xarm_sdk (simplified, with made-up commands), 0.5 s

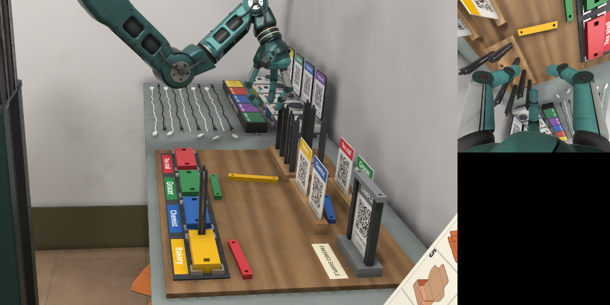R 558 86 211, -1 -1 -100, -60 80 0, 52, tips 0 -34 153, 30 17 152, -30 17 152. Base. Camera 202 -1348 633, 16 92 -36, 99 -16 5
arm.set_servo_cartesian([558.3, 86.0, 210.7, 180.0, -0.6, -143.1])
arm.set_gripper_position(299)
arm.move_thumb(0.0, -34.2, 152.6)
arm.move_index(29.7, 17.1, 152.0)
arm.move_middle(-29.8, 17.2, 151.9)
base.move(0.0, 0.0, 0.0)

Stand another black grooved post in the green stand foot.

arm.set_servo_cartesian([614.1, 193.5, 199.2, 180.2, 0.0, -132.0])
arm.move_thumb(0.0, -34.4, 152.7)
arm.move_index(30.0, 16.8, 151.9)
arm.move_middle(-30.1, 16.9, 151.9)
